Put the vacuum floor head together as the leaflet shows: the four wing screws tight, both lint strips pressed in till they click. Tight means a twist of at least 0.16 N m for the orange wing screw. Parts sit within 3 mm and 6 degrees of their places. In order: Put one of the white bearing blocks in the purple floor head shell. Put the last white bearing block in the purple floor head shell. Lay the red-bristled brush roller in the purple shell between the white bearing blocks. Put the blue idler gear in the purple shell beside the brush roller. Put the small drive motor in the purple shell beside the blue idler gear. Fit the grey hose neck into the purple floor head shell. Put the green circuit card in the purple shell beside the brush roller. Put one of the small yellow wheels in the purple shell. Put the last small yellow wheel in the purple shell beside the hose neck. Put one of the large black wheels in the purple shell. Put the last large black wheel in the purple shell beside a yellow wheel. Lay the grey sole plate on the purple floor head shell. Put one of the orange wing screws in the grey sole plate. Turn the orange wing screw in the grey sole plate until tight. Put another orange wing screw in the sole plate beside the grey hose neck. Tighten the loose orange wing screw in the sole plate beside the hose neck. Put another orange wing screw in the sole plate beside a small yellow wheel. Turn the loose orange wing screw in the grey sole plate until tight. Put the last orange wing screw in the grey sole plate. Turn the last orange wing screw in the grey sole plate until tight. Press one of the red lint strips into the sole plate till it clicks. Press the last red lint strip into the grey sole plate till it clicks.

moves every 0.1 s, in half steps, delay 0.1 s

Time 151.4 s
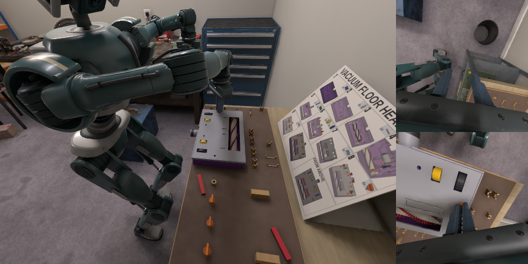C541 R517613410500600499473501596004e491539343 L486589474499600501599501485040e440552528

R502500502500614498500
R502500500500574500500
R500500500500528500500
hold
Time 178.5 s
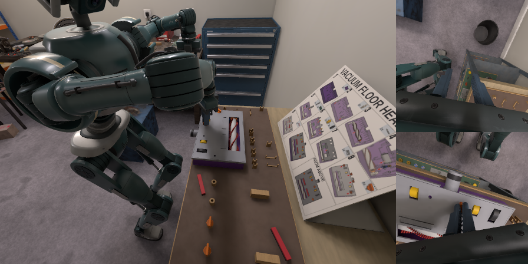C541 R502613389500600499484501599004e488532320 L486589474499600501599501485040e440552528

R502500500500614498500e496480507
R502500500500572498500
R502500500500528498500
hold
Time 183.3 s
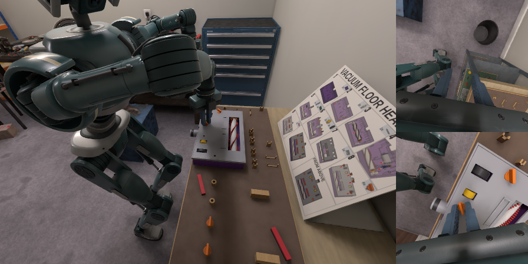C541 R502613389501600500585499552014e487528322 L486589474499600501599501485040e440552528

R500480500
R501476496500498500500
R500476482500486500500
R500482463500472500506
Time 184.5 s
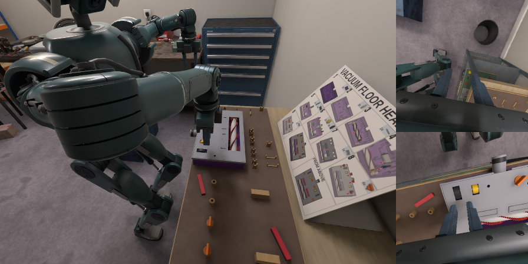C541 R501605350501600500499500600020e468529286 L486589474499600501599501485040e440552528

R499500391500418502500e429520431
R498500393498418500500
R498502393498418500500
R500504396498418502500
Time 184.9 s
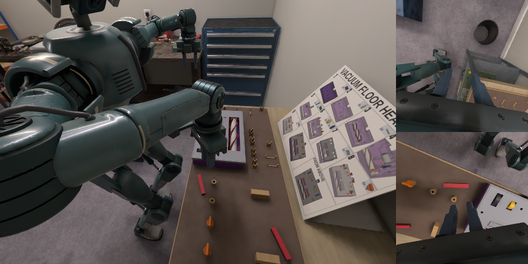C541 R501604328500600500444500583020e452534272 L486589474499600501599501485040e440552528

R499506391500416502500
R498508395500420500500e435520468
R497508407500428500500
R500510422498440500500
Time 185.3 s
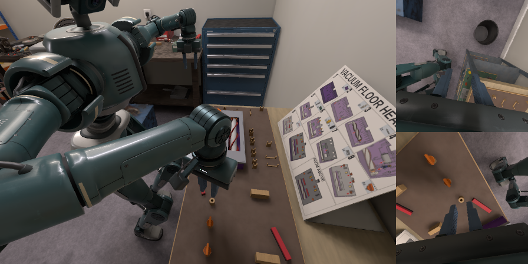C541 R501606308500600500410500544020e441538266 L486589474499600501599501485040e440552528

R500514445498456500500
R500514463500470500500
R500508480500484500500
hold
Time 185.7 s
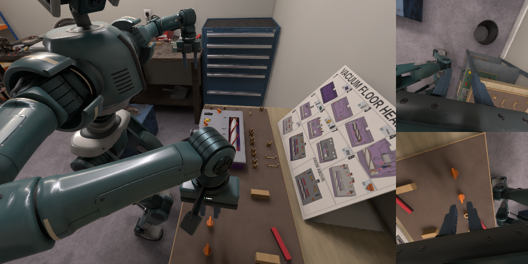C541 R501608297500600500401500516020e435541264 L486589474499600501599501485040e440552528

hold
hold
R502516500
R502532502
R502536502
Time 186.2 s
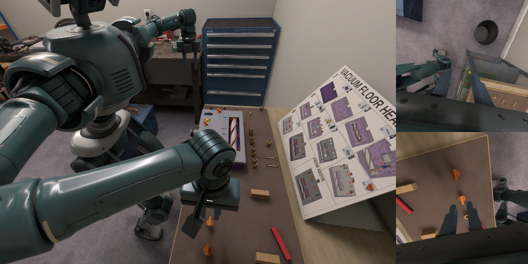C541 R501611297500600500401500516020e435542264 L486589474499600501599501485040e440552528

R500534500
R500532500
R500528500
R500520500
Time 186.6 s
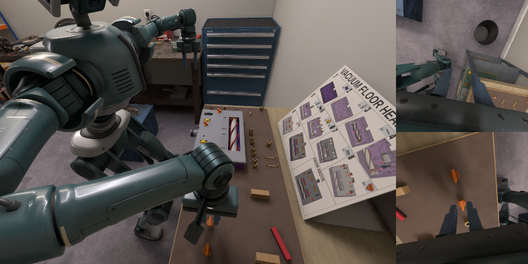C541 R501618297500600500401500516020e437543264 L486589474499600501599501485040e440552528

R500514500498500500480
hold
R500504500500500500500
hold
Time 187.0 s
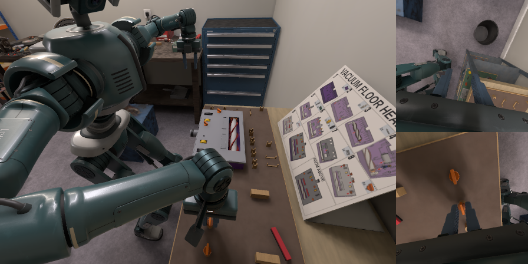C541 R501620297500600499401500516006e437544264 L486589474499600501599501485040e440552528

R500500500
hold
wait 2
R500488500
R500472500
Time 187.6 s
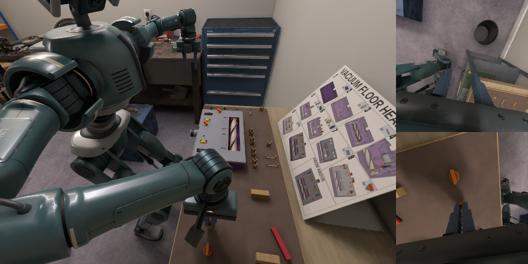C541 R501620297500600499401500516004e437544264 L486589474499600501599501485040e440552528

R500456500e494480501
R500444500e494480501
R500438500e494482501
R499440504e496484501
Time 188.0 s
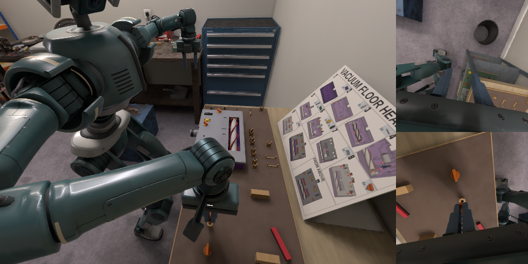C541 R501610297500600499401500516004e435540264 L486589474499600501599501486040e440552528

R499456522500490500500
R499472545500478500500
R499484571500466500500
R500486594500458500500
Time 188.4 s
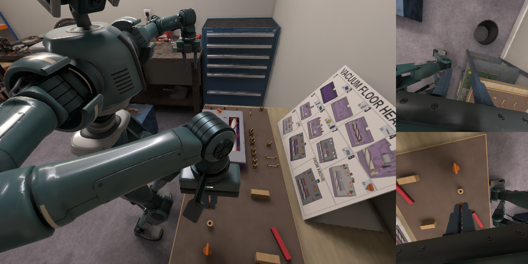C541 R501602304500600499400500506004e438537265 L486589474499600501599501485040e440552528

R498490612500448500500
R498492622502442500500e575474541
R497496628502440500500e583472553
R497496628500442500500
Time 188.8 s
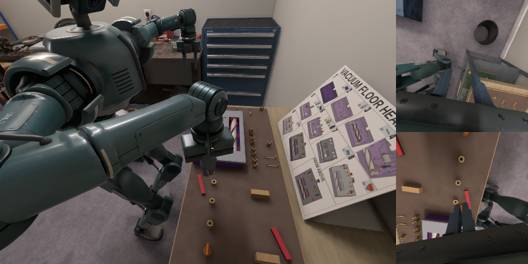C541 R500600324500600499404500472004e449534271 L486589474499600501599501486040e440552528

R497500630500440500500
R497502626502442500500
R497504618502446500500
R498506606502452500500e563494579
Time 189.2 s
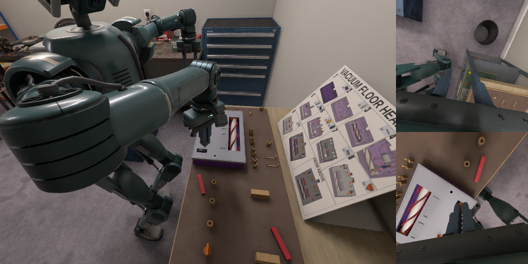C541 R500600351500600499425499434004e468530285 L486589474499600501599501485040e440552528

R498510584500462500500
R501512564500470498500
R499516541502480498500
R499518522502490500500
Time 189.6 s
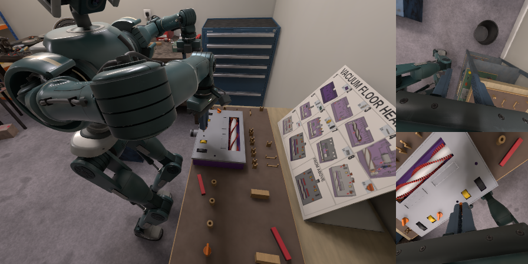C541 R499602371501600499449500414004e480530301 L486589474499600501599501485040e440552528

R500524508500496500500
R502530502
R502526500
R500518498
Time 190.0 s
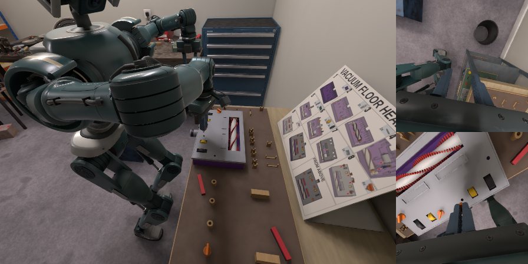C541 R499607373501600499452500412004e481532303 L486589474499600501599501485040e440552528

hold
R500504500
hold
R500500500
hold
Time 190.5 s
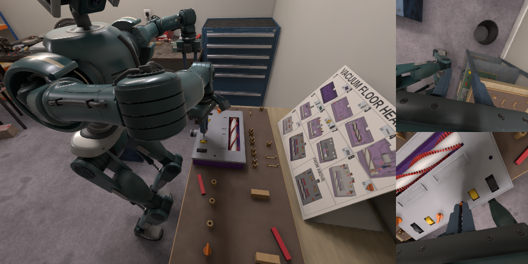C541 R499609373501600499452500412004e482534303 L486589474499600501599501485040e440552528

R500502500
R500506498
R500508498
R500506500
R500508500
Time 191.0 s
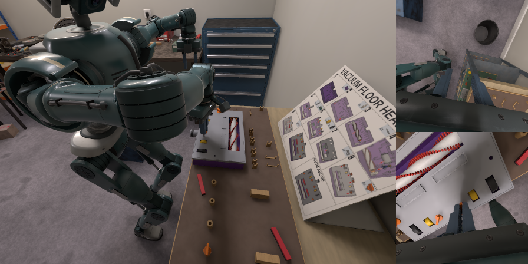C541 R499610373501600499452500412004e482534303 L486589474499600501599501485040e440552528

R500510500
R500510500
R500510500
R500508500
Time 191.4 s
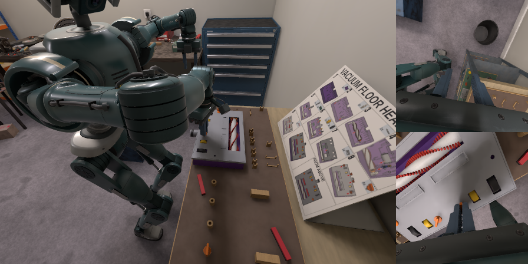C541 R499612373501600499452500412004e482536303 L486589474499600501599501485040e440552528

R500506500
hold
hold
R500502500500550500500
R500502500500600500500e500490502
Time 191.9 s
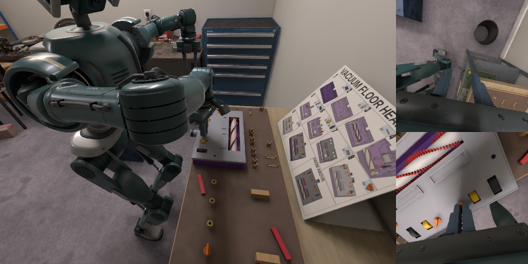C541 R499613373500600499441500420004e482536303 L486589474499600501599501485040e440552528

R500502500500620498500
R500502500500622498500
R500502500502624498500e499490504
R500502500502622498500
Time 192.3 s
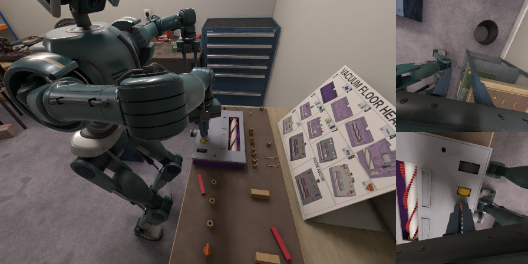C541 R499613373501600499400501495004e482534304 L486589474499600501599501485040e440552528

R500502500500622500500
R500502502502624500500
R500502502502624498500e499486506
R500502502502624498500
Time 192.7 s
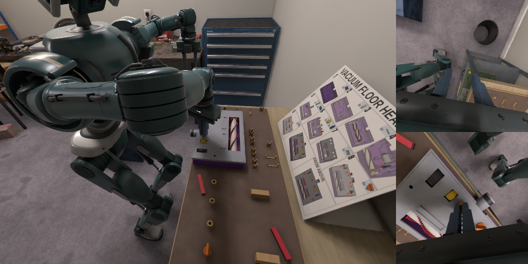C541 R499613373500600499425501567004e482533304 L486589474499600501599501485040e440552528

R500502502502624498500
R500502502502622498500
R502502502500624498500
R502502502500608498524e500486510
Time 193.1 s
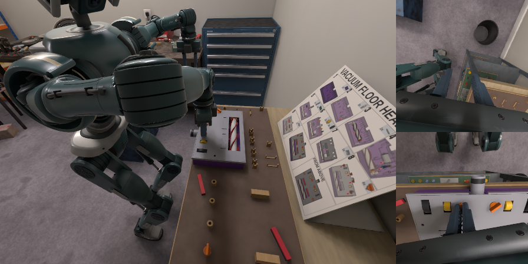C541 R499613373500600500517500598004e482530305 L486589474499600501599501485040e440552528

R502502500500524498500
R502502500500434500500
R500498500500386500500
R500498500500378500500e501508496
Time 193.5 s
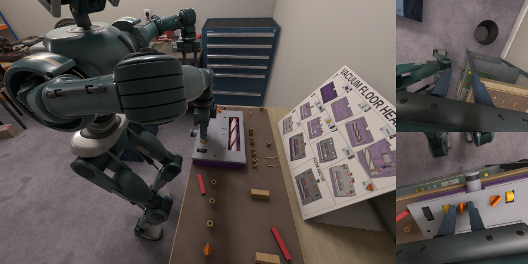C541 R499613373500600500493500600028e482530305 L486589474499600501599501485040e440552528

R500498498498376500500
R500498500498376500500
R500498500500378500500
R500500498500378500500e499508496
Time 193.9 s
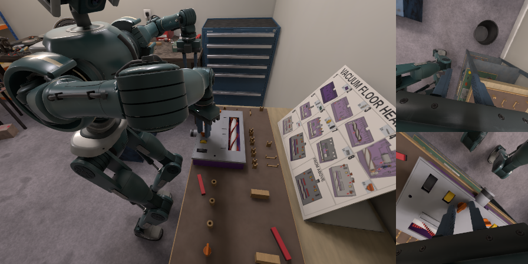C541 R499613373501600499418501557028e482533304 L486589474499600501599501485040e440552528

R500500500500378500500
R500500500500376500500
R500500500500376502500
R500502500498376502472e502504500
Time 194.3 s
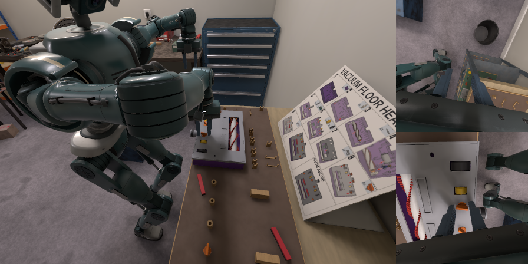C541 R499613373500600500404500471028e482535303 L486589474499600501599501485040e440552528

R500500500498378500500
R500500500500394500500
R500500500500476500500
R500500500500568500500
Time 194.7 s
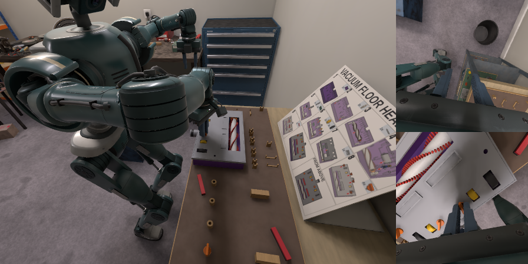C541 R499613373501600500438500421005e482536303 L486589474499600501599501485040e440552528

R500500500500614500500e500490502
R500500500500624500500
R500500500500624498500
R500500500500622498500e499488504
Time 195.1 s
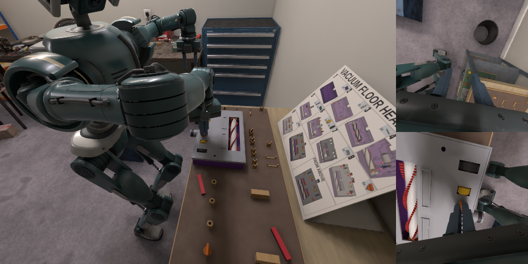C541 R499613373500600499400500495004e482534304 L486589474499600501599501485040e440552528

R500500500502622498500
R500500500502622498500
R500500500502622500500e499488506
R500500500502624498500
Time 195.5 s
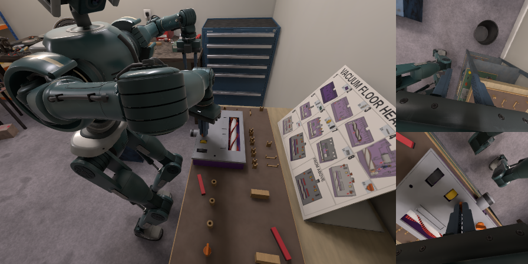C541 R499613373500600499426501567004e482533304 L486589474499600501599501485040e440552528

R500500500500622498500
R500500500500622498500
R500500502502622498500
R500500502500616498500e499484506
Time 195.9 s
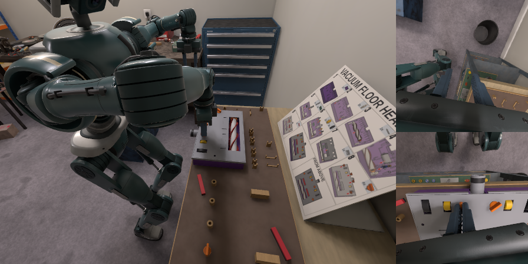C541 R499613373500600500517500599004e482530305 L486589474499600501599501485040e440552528

R500500502500574498500
R500500502500528498500
hold
hold
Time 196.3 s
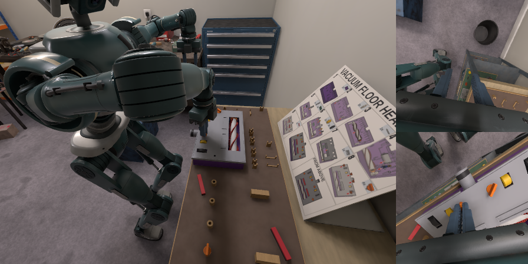C541 R499613373500600500549500587004e482528306 L486589474499600501599501485040e440552528

R500500502500448500524
R500500500500398500500
R500500500500376500500e501510496
R500500500498376500500
